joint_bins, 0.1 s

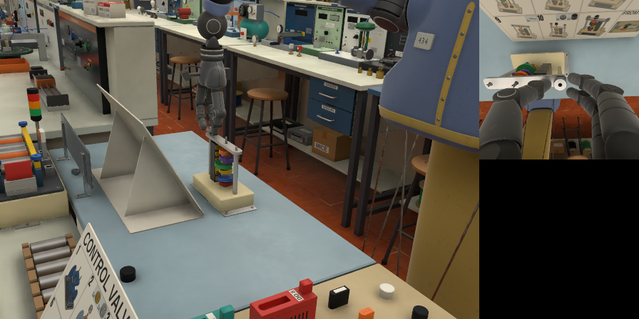R joints 123 45 -130 119 -66 12 -105, 666 -290 187, 0 0 -100, -11 -99 0, 28, tips 0 -26 176, 15 25 178, -15 25 178. Torso joints 698. Base. Camera 1208 800 567, -47 -80 -37, -87 49 3

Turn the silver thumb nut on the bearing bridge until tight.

129 128 127 128 129 128 92 48 128 128 128 128 128 128 128 128 128 128 128 128 128
